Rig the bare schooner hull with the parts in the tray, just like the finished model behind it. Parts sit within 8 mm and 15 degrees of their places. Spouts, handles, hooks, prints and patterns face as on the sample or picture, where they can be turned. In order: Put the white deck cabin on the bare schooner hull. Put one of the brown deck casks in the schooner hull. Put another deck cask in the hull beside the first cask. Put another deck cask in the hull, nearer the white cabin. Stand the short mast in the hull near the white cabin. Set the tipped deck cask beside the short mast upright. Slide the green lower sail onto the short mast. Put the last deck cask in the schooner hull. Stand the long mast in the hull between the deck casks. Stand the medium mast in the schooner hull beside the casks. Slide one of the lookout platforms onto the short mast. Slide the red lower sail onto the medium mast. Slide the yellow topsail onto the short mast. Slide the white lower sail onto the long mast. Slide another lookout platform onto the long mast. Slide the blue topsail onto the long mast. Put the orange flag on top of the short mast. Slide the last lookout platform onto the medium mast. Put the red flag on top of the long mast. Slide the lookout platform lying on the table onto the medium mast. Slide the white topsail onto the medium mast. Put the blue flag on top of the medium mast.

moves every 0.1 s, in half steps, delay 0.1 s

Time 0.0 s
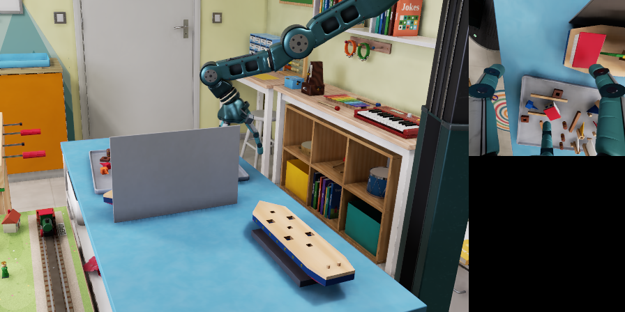C520 R503624618500600500400500501148t500416653i573542653m427542653e547541618

hold
R496500499500504502500t500506500i495497500m505497500
R489500498499510506500t500512500i490494500m510494500
R479498498498526513500t500511500i490494500m510494500
R469498497499546518500t500509500i491495500m509495500
R467492496497562517500t500506500i491495500m509495500
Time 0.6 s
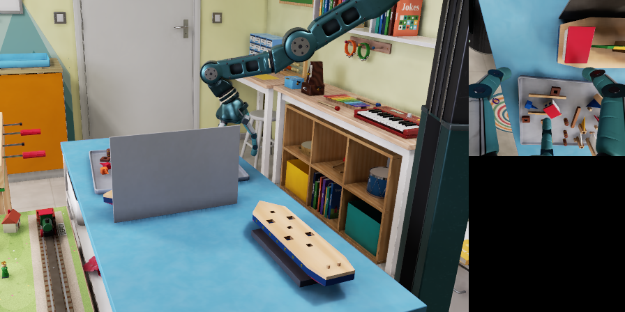C520 R500624618494600500401494514127t500428653i562536653m438536653e548543618

R473488495494572513500t500505500i491495500m509495500
R483482497493574505500t500505500i491495500m509495500
R496480499491576496500t500507500i491495500m509495500
R509476503492576487500t500508500i490494500m510494500
R518474507493574481500t500508500i490494500m510494500
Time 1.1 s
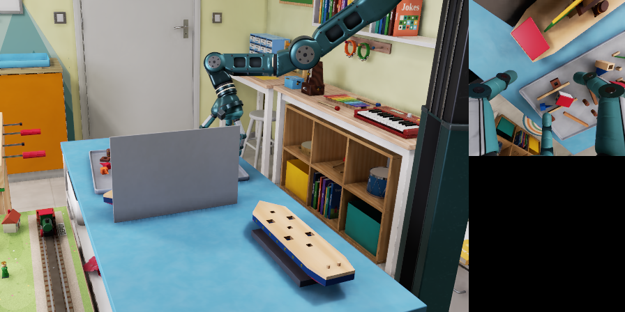C520 R495620617490599502430492571100t500438653i549528653m451528653e553549622

R508474513493574483500t500508500i490494500m510494500
R491478520496576491500t500508500i490494500m510494500
R476482527497578496500t500508500i490494500m510494500
R469482532500578500500t500510500i495497500m505497500
R466482539500576500500t500512500i496498500m504498500
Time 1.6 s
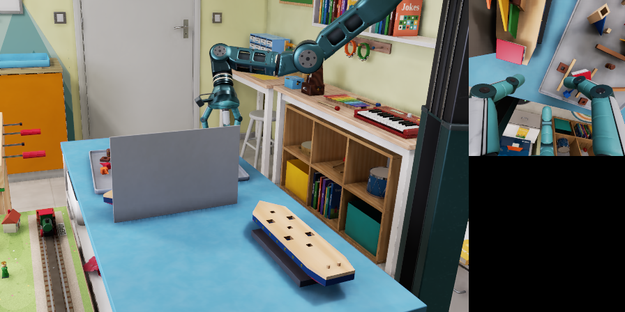C520 R494614621500600500489500599068t500451653i534520653m466520653e557553627

R467482543500576500500t500508499
R466482551500578500500t500508498i487493496m513493496
R470484556500578500500t500503500i499500500m501500500
R475492563500576502500t500507499i493496498m507496498
R478502567502576502500t500501501i505503501m495503501
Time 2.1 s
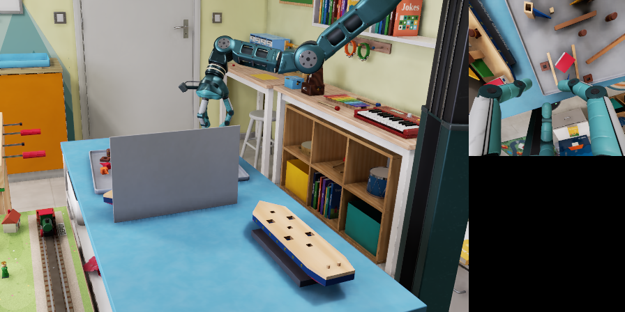C520 R486610634500600499555500583050t500463652i527516652m473516652e559554632

R481516562502572500500
R483528554500564500500
R488532537500544502500
R495526517500520502500
R501514504
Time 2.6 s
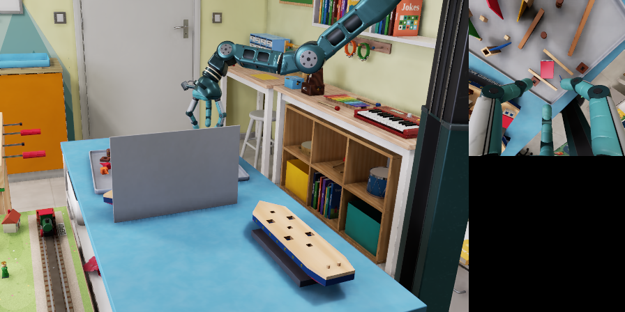C520 R482615647500600499590500544054t500464653i531518652m469518652e560554635

R502506500502500500500
hold
hold
hold
R500504500
R500516500e500518500
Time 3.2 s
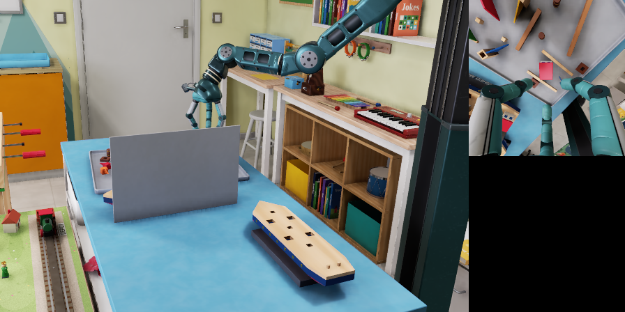C520 R482616647500600500590500544055t500464653i531518652m469518652e560555635

R500534500e500536500
R500548500e500546500
R498556500e498544500
R498554500e500544500
R500548500e500546500
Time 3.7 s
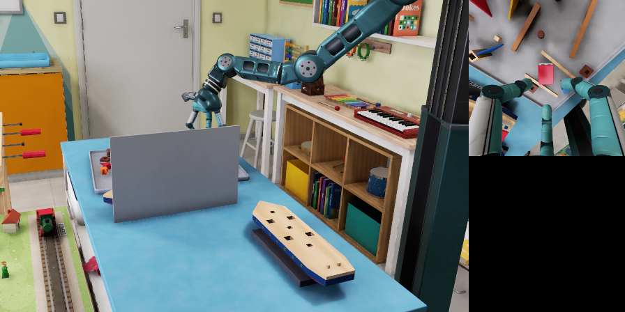C520 R482626647500600500590500544055t500464653i531518652m469518652e560563635

R500544500e502546500
R502544500e502546500
R500538500e502546500
R500526500e502540500
hold
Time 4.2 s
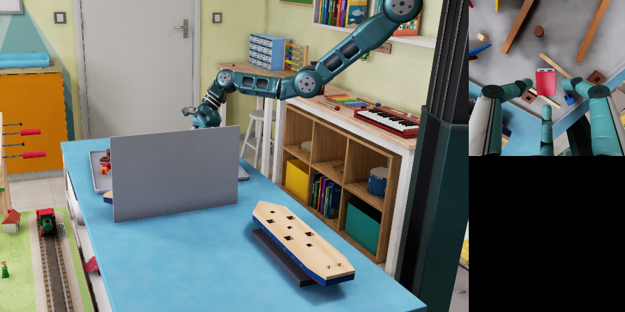C520 R482638647500600500590500544055t500464653i531518652m469518652e560574635

hold
hold
hold
hold
R501514496
